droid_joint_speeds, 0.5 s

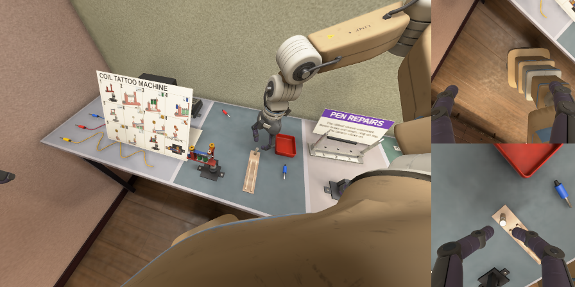R joints 118 46 -128 123 -65 6 -23, 329 -316 908, 0 0 -100, -100 -10 0, 25, tips 0 -21 146, 0 20 146. L joints 163 38 -124 119 -82 54 -113, 283 298 1166, 0 0 -100, 0 -100 0, 126, tips 0 75 146, 0 -74 147. Torso joints 497. Base. Camera 89 -29 1357, 55 -23 -81, -38 -92 0

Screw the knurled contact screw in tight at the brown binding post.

[-0.10, 0.01, 0.04, -0.03, -0.01, -0.07, -0.02, 0.80, 0.000, 0.000, 0.000, 0.000, 0.000, 0.000, -0.01, 0.00, 0.00, 0.00, 0.01, -0.01, 0.01, 0.00, 0.000, 0.000, 0.000, 0.000, 0.000, 0.000, 0.002, 0.000, 0.000, 0.000]
